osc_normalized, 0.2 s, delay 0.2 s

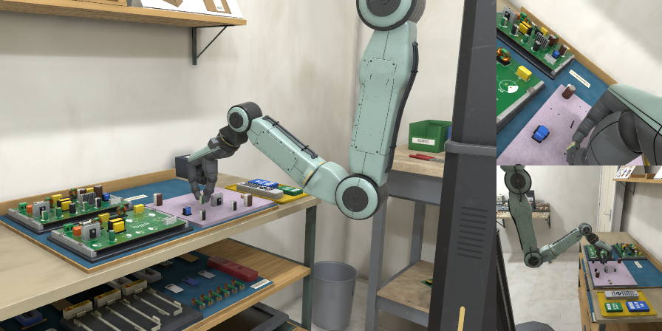R 558 -18 65, 6 -1 -100, 98 -21 6, 0, tips 19 42 148, 21 70 150, 8 52 87, -13 49 77. Base. Camera -158 1022 418, 47 -86 -21, -87 -49 1

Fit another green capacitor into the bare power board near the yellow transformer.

[0.003, 0.271, 0.020, 0.000, 0.000, 0.000, 1.00, 0.000, 0.000, 0.000, 0.000, 0.000, 0.000, 0.000, 0.000, -0.014, 0.000, -0.003, -0.006, 0.000, 0.000, 0.000]
